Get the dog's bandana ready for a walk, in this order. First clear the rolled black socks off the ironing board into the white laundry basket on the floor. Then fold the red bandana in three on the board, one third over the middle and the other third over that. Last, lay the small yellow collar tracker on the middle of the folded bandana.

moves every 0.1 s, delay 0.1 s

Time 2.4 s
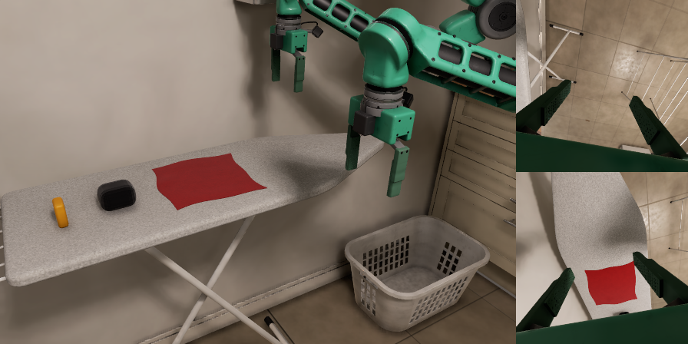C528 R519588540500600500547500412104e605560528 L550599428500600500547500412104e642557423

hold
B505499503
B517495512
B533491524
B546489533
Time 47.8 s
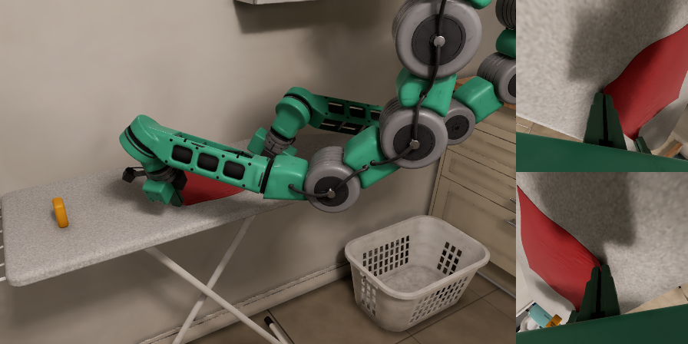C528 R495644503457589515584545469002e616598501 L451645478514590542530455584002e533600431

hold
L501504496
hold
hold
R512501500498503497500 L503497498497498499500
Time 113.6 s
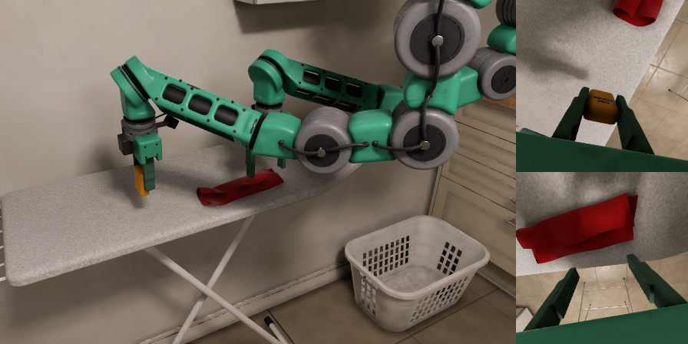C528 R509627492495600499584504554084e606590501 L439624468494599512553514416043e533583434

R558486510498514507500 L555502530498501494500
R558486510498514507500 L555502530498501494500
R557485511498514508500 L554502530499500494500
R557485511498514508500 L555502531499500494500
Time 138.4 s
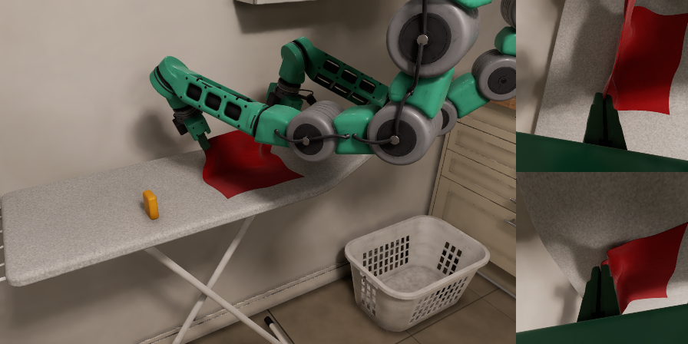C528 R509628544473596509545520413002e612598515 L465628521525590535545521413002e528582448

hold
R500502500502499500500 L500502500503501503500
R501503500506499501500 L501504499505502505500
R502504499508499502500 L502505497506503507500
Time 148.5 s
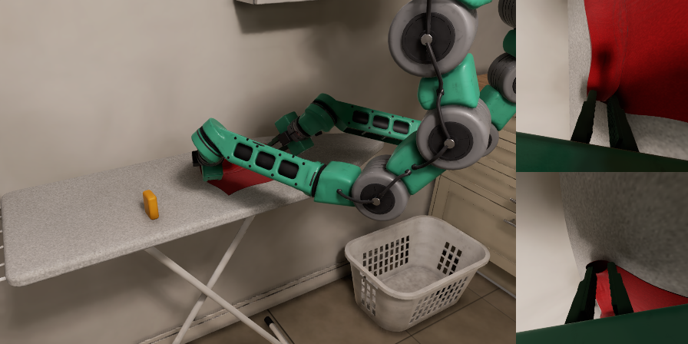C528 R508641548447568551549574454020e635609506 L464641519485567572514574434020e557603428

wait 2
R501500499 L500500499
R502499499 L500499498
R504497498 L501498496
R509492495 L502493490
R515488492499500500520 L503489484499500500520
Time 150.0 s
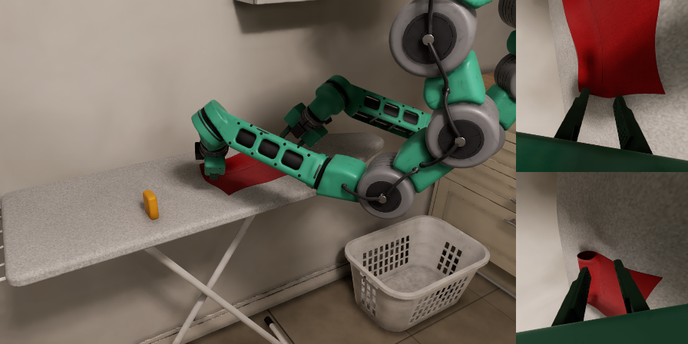C528 R517636538452580535569559458040e637609506 L470636507492580559506560420040e558600427

R506500487495490490500 L510498490488507500500
R506499488495491490500 L511499490488506499500
R506498488495491490500 L510498490489507499500
R506498488495490489500 L510499490488507499500
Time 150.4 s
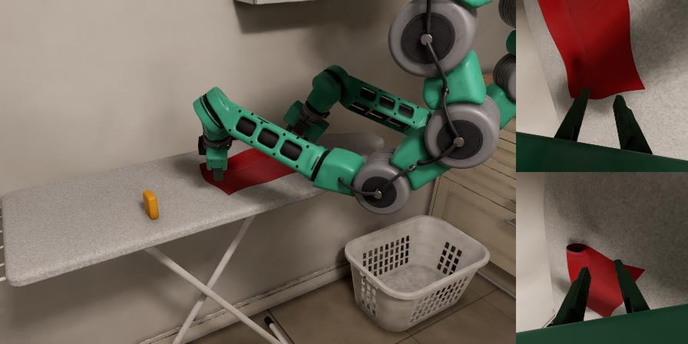C528 R519635534459588524581547464040e634607507 L474635503497589546498546411040e557599428

R507499488495490489500 L510499489488507500500
R507500488495491489500 L510499489488506500500e496499504
R508500488495491490500 L509500488488506500500
R509502488495491489500 L508503487488506499500
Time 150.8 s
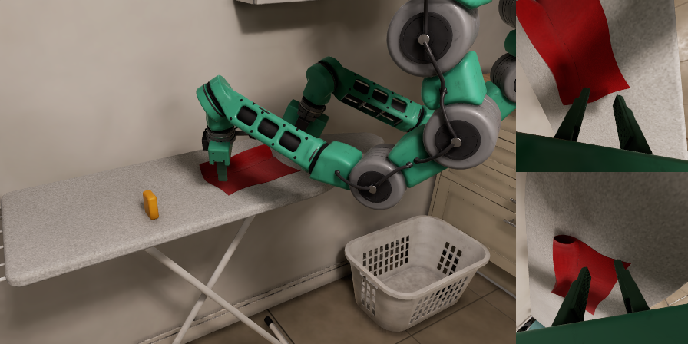C528 R521635529470594514590533472040e629605508 L478635499500595532490532406040e555598430

R511504489494492488500 L507505486488505500500
R512507490495493488500 L506509485487504500500
R514512492496495488500 L503513485488503501500
R515515494497497489500 L501514486490502501500
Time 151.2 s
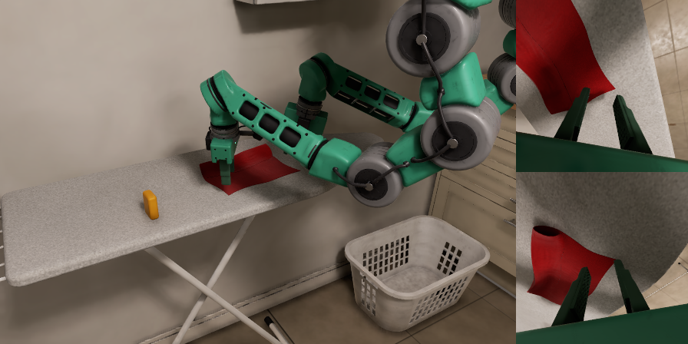C528 R525637525483598504596517480040e625603508 L480637493502599516484516403040e555597431

R510511497 L500510490494501500500
hold
hold
R500500500
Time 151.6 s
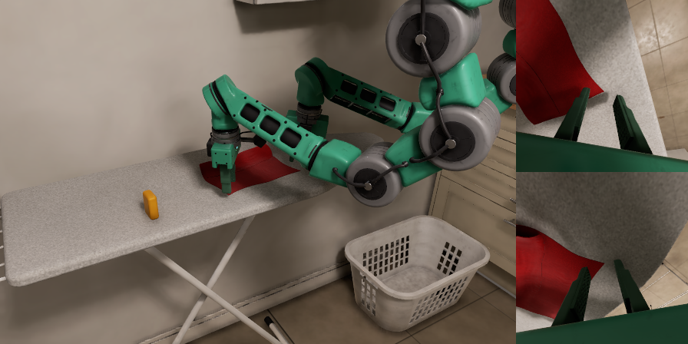C528 R529640524491600502598509481040e624603508 L480640490502600509483509402040e555597431

hold
R498504500 L500503502
R494509502 L500509506
R492512503 L500513507
R493512503500500500500 L501513506
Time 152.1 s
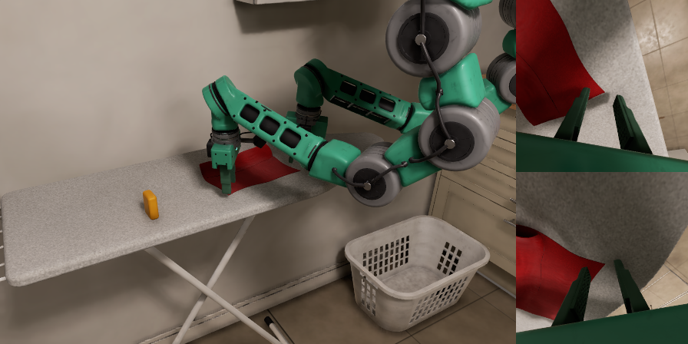C528 R527642524491600502598509481040e623603509 L481643491502600509483509402040e555598431

R496511501 L500510505500500501500
R497510500 L501510503
R496507501 L501507503
R493503501 L501503503
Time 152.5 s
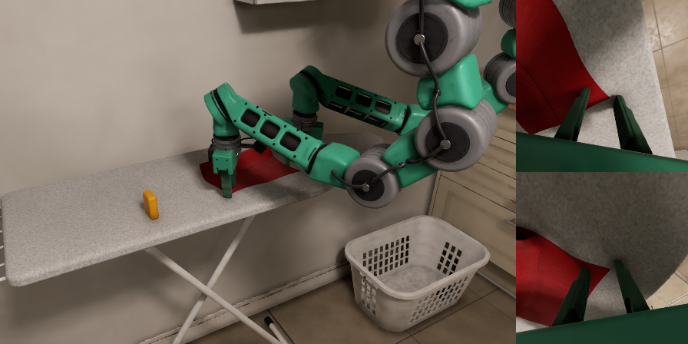C528 R526646524491600502598509481040e622603509 L481646493501600509483509402040e555599431

R491502502 L501503505
R491502502 L501503506
R493502502 L502503508
L502503508
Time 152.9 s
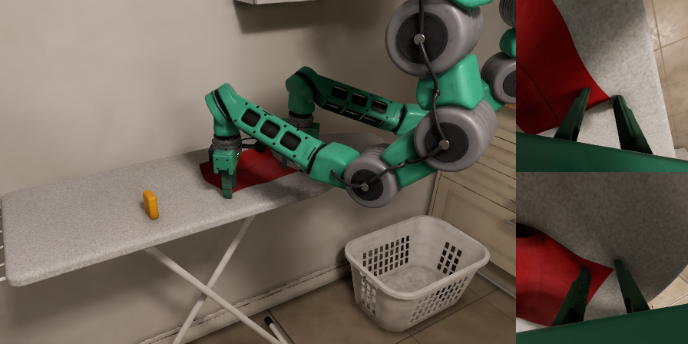C528 R523646525492600502598508481040e619602509 L481646494501600508483508402041e554598432

R497500501501500504500 L502502507503500499500
R497498501501500506500 L501501506504500499500
R497496501501500507500 L501499505506500499500
R497494501501500508500 L501496505508500499500
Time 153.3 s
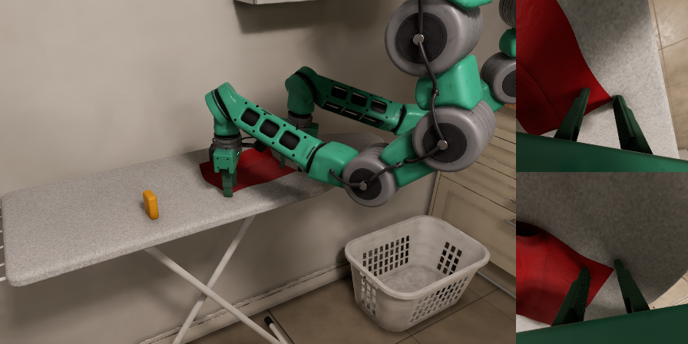C528 R522646525488599502598512482040e621603509 L481646495502600510483510402040e554598432

R497493501501500508500 L501494505510500499500
R498493500502500509500 L501492503511500499500
R497494501502500509500 L500493502512500498500
R497494500502500510500 L500492503513500498500
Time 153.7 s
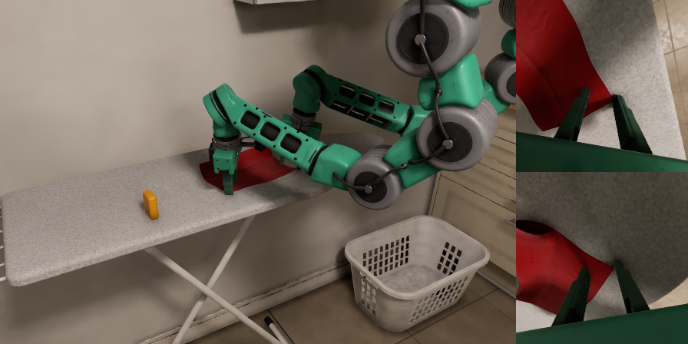C528 R521644525478597505596523482040e627605508 L481644497503597522483522404040e556599430

R496494501502500510500 L500493503513500498500
R496494501502500510500 L501494503513500498500
R496495501501500509500 L501495502510500498500
R497495501501500508500 L500497502507500498500
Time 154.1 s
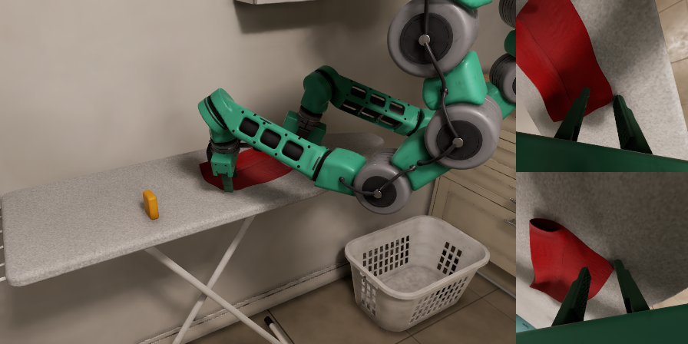C528 R519641526465593507592536483040e632607507 L482641498506592538484539409040e559600427

R497495501501500506500 L500499503504500499500
R497496500501500505500 L500502502
R497499500 L500503502
R497502500 L500504501
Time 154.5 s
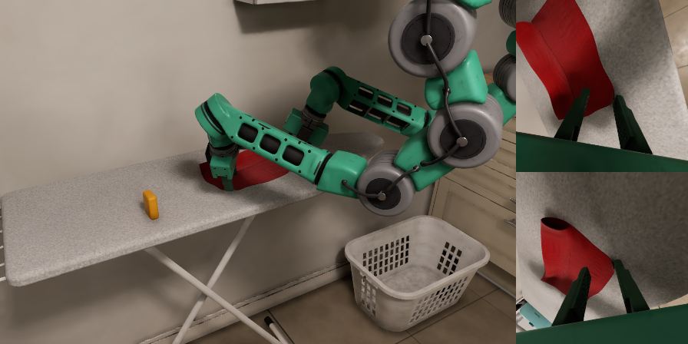C528 R518640526458590508589543483040e635608507 L482641499508590543484543411040e559600427

R497503501 L500504501
R497504501 L500504501
R498504500 L500503500
R499505500 L500502499
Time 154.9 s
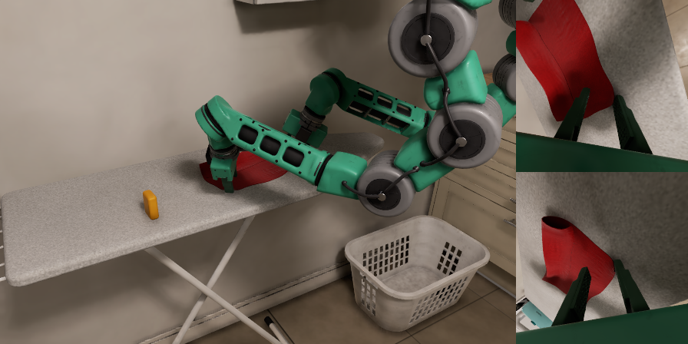C528 R517641526458590508589543483040e635608507 L482643499508590543484543411040e559600427

R499504500 L500501498
R499504500 L500500497
R499503500 L500500497
hold
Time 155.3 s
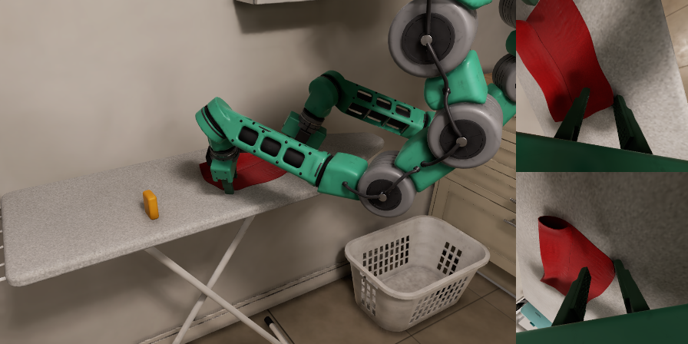C528 R517642526458590508589543483040e634608507 L482643498508590543484543411040e559600427

hold
R500500500500500500491 L500500500500500500491
hold
hold
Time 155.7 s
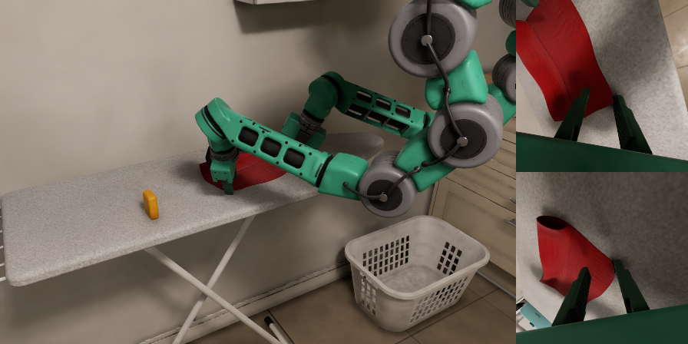C528 R517643526458590508589543483039e634608507 L482643498507590543484543411039e559600427

hold
R500500500500500500490 L499500500500500500490
R500501500 L499501499
R502502500500500500487 L499502498500500500487
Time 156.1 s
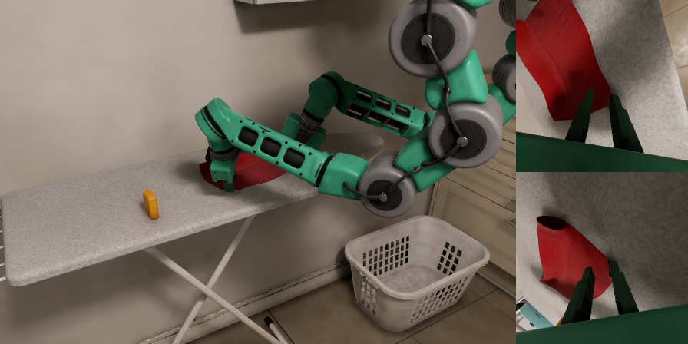C528 R517643526458590508589543483022e634608507 L481643498507590543484543411022e559600427

R503504500 L500504497
R505504500500500500483 L500504496500500500483
R504505499 L500505495
R504504499 L499504495
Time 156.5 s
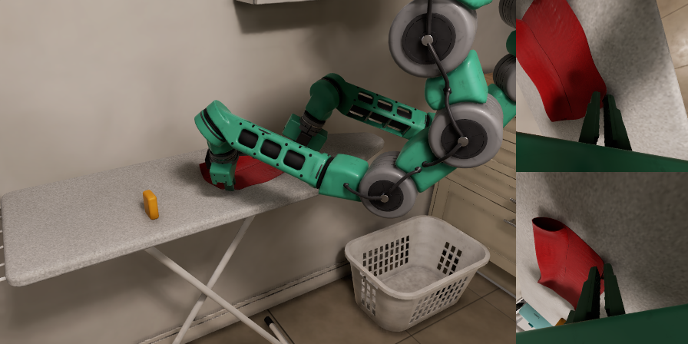C528 R518644526457590508589543483003e636608507 L481645496507590543484543411002e560600426

R504505499 L499505495
R507508499 L500505495
R507508498 L501506495500500500500
R508508498 L501506495
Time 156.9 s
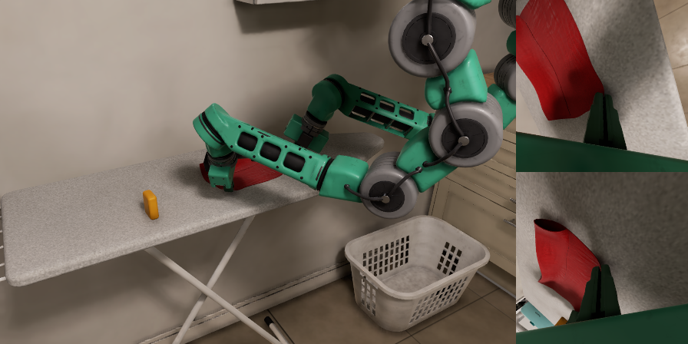C528 R518644526456589508588545483002e638609506 L481645495508590544484544412002e560601426

hold
hold
hold
R510504494498502497500 L503501492497498499500
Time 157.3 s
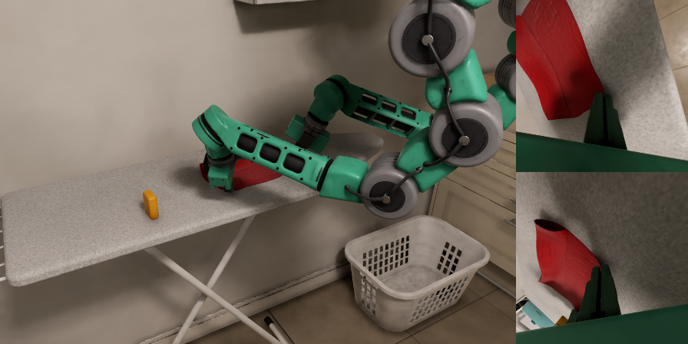C528 R519644526455589508588545483002e639609506 L481645495508589545484545412002e560601426

R514499489496504497500 L505497489497496497500
R516496486495506498500 L507494487497494496500
R513493488495507499500 L505491488497494495500
R511493489494508499500 L503489489497493494500
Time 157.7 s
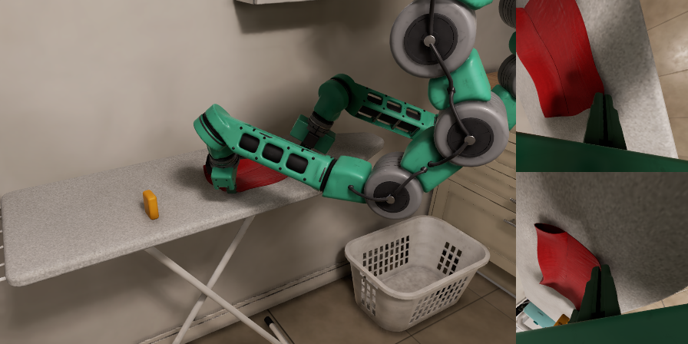C528 R523643521457590506587543475002e641609506 L483644492510590542492543410002e562600425

R510493488493509500500 L503490488497492493500
R511494486492510500500 L504491487498491493500
R511493486492510500500 L505491486498491493500
R510493487492510500500 L505491487498491492500
